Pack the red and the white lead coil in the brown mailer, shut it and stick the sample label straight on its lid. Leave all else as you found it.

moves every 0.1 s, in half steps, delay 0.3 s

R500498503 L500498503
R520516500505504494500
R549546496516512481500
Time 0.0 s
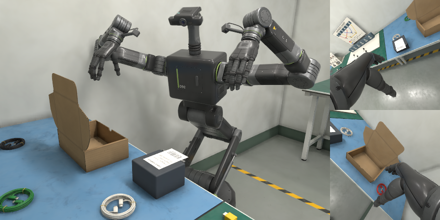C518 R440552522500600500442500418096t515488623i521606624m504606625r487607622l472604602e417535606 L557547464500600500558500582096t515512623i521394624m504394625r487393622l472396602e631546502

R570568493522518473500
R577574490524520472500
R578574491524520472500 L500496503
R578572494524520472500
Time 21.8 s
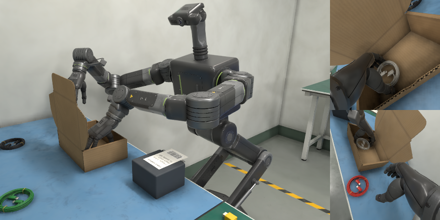C518 R406585525500600500482500402074t515502625i521591625m504591625r487592622l473592608e428582608 L439612465500600500585500553088t515505624i521401625m504402625r488407621l473408608e526560432

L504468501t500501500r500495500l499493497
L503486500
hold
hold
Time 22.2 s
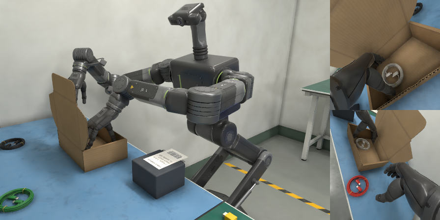C518 R406585525500600500482500402074t515502625i521591625m504591625r487592622l473592608e428582608 L440601465500600500585500553096t515510624i521397625m504397625r487397622l472399604e527555432

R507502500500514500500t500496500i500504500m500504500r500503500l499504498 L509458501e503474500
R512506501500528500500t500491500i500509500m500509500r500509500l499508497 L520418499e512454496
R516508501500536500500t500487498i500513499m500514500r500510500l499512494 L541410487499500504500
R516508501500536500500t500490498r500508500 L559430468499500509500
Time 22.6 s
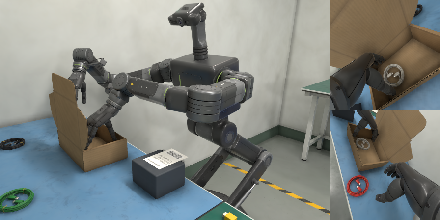C518 R406585525500600500481500402075t515502625i521592625m504592625r487593622l473592608e428582608 L440601465500600500585500553096t515509624i521397625m504397625r487397622l472399604e527553432

R516512499500534500500r500506500 L571458444500498514500
R513512499502536501500 L570474427499498519500
R513510499502536501500 L569482422500498522500e617514462
R514510500499534502500 L571482423500498522500
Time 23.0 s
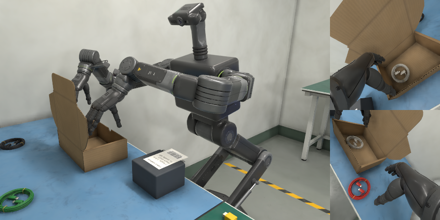C518 R408587525500600500457500410096t515489623i521606624m504606625r487604622l472601604e430583610 L449584461495600500585504553096t515509624i521397625m504397625r487397622l472399604e539548426

R520516502499534502500 L570480424498496520500
R529526503500534500500 L566484429498496520500
R544546504501530498500 L542488454
R554558503501524498500 L516496484499500504500
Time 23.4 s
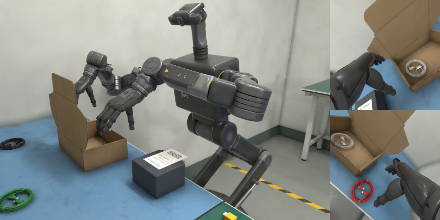C518 R411590525500600500436499423096t515488623i521606624m504606625r487607622l472602604e430585610 L463581444480598499582518554096t515509624i521397625m504397625r487397622l472399604e564552419

R538540505500514500500
R515514503
hold
hold
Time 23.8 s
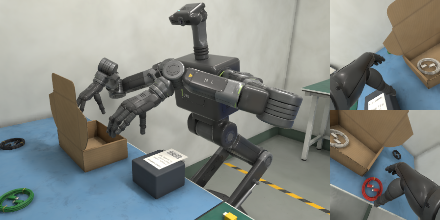C518 R420600526500600500421500438096t515488623i521606624m504606625r487607622l472602604e432590610 L470579436472596498580525555096t515509624i521397625m504397625r487397622l472399604e574554419

hold
hold
L500496503
R503496502
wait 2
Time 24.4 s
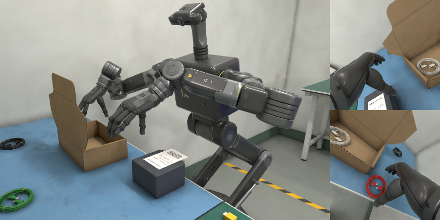C518 R420601526500600500421500439096t515488623i521606624m504606625r487607622l472602604e432590610 L469579436472596498580525555096t515509624i521397625m504397625r487397622l472399604e574554419

hold
R499530502
R498558503
R499562502 L499498502
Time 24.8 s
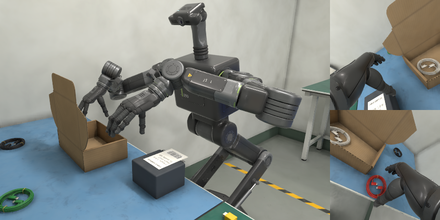C518 R421600526500600500421500439096t515488623i521606624m504606625r487607622l472602604e432590610 L469579437472596498580525555096t515509624i521397625m504397625r487397622l472399604e574554419

R500544503
R502524501
R502506501
hold
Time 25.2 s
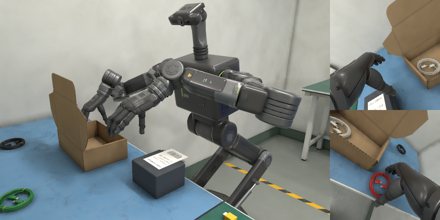C518 R420611526500600500421500439096t515488623i521606624m504606625r487607622l472602604e435594613 L469579437472596498580525555096t515509624i521397625m504397625r487397622l472399604e574554419

hold
Rt500505501i500495501m500494500r500495500l500495503
R503498500t500511501i500489501m500489500r500489500
Rt500508501i500488501m500488500r500489500l500495502
Rt500506500i500496500m500495500r500496500l500497501
Rt500505501m501500500r500495500l500498501
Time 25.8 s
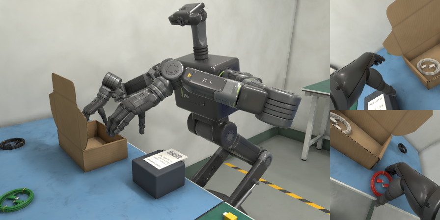C518 R420613526500600500421500439096t515491624i521602625m504603625r487603622l473598605e436595614 L469579437472596498580525555096t515509624i521397625m504397625r487397622l472399604e573553419

Rt500513502i500497501m500499500
Rt500519502i499492501m500496500
R500492500t500520501i499489501m500494500
R502470501t500518501m500493500r500498500
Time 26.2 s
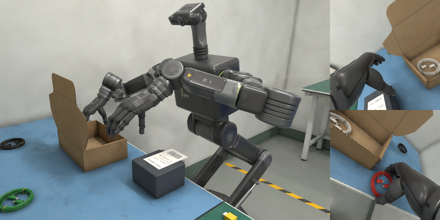C518 R420613526500600500421500439087t515495624i521596625m504597625r487595622l473591608e436595614 L469579437472596498580525555096t515509624i521397625m504397625r487397622l472399604e573554419

R502446501
R503428500500498500500r500497500
R502420497500496500500
R498414486500492500500
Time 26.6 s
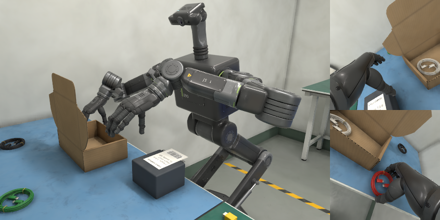C518 R420611526500600500421500439084t515498625i521597625m504598625r487592622l473593608e435594613 L469579437472596498580525555096t515509624i521397625m504397625r487397622l472399604e573554419

R488416475500490500500e470448459
R469432461500486500500e472442463
R453450455500486500500e480456462
R466472469500490500500
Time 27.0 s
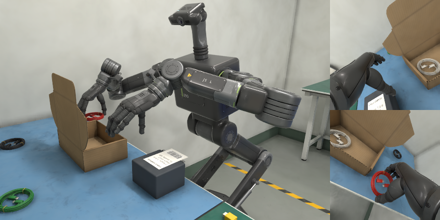C518 R420593524500600500424500435084t515498625i521597625m503597625r487592622l473593608e429585605 L469579437472596498580525555096t515509624i521397625m504397625r487397622l472399604e573554419

R488490489
L503498502
hold
B500500501
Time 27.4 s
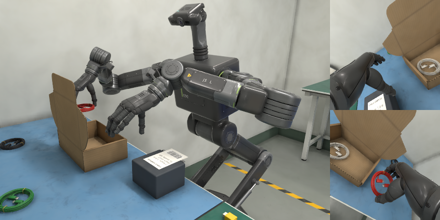C518 R413584516500600500429501430084t515498625i521597625m503597625r487592622l473593608e426579599 L469579436472596498580525555096t515509624i521397625m504397625r487397622l472399604e573554419

B499503511
B498508528
B497513544
B496515549
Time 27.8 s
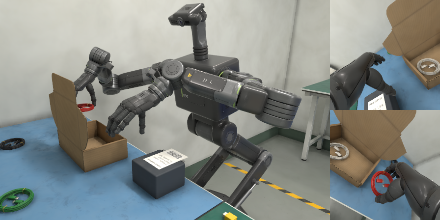C518 R413584516500600500429500429084t515498625i521597625m503597625r487592622l473593608e426579598 L470579436472596497580525555096t515509624i521397625m504397625r487397622l472399604e575554419

B497513543
B498509529
Rt499517501
hold
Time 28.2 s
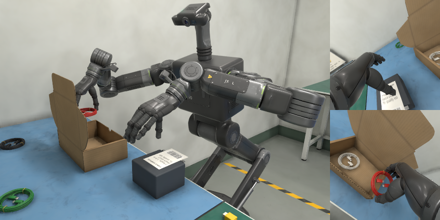C518 R423584495500600500439500421084t515498625i521597625m503597625r487592622l473593608e426579577 L490579423473596494572524565096t515509624i521397625m504397625r487397622l472399604e598554420

hold
hold
hold
hold
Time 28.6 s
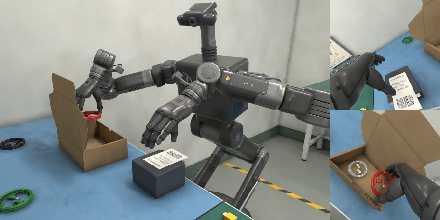C518 R426585491500600500441500419084t515498624i521597625m503597625r487592622l473593608e426579575 L494579421473596493570525567096t515509624i521397625m504397625r487397622l472399604e600554420

hold
hold
R491522483500512500500
R484548468500524500500
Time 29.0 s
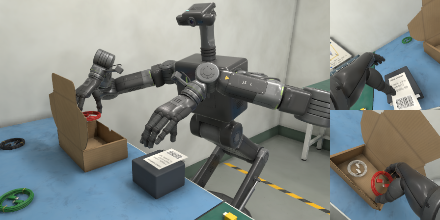C518 R426584490500600500441500419084t515498624i521597625m503597625r487592622l473593608e426579575 L495579421473596493570525567096t515509624i521397625m504397625r487397622l472399604e601554420

R487570471500518500500
R491576486
R496578499
R499570501
